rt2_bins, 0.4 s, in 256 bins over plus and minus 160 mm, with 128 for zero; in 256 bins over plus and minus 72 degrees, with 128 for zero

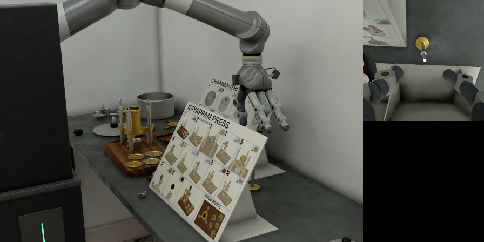R -174 -641 998, -5 2 -100, -100 -2 5, 63, tips 0 -45 176, 30 121 160, 0 42 178, -30 125 157. Base. Camera -1373 180 1437, 86 -42 -29, -45 -90 -3

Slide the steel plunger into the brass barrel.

0 123 126 125 127 128 128 148 128 128 128 128 128 128 128 128 128 128 128 128 128 128 128
